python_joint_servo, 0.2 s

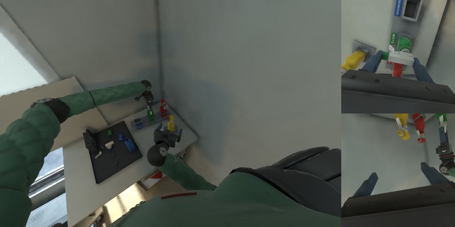R joints -7 13 -44 140 -63 -96 54, 491 -131 348, 77 -52 -36, 56 83 0, 110. L joints 75 17 -96 77 77 -76 -20, 843 -47 211, 1 0 -100, 99 13 1, 75. Torso joints 944. Base. Camera 138 -23 901, 63 -19 -75, -29 -96 0
right.servo_j([-0.115, 0.225, -0.762, 2.440, -1.103, -1.675, 0.945])
right.gripper.move(0.110)
left.servo_j([1.301, 0.298, -1.680, 1.349, 1.344, -1.327, -0.346])
left.gripper.move(0.075)
torso.move(0.944)
base.move(0.000, 0.000, 0.000)

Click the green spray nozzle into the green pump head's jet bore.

left.servo_j([1.300, 0.295, -1.680, 1.345, 1.344, -1.326, -0.347])
left.gripper.move(0.094)
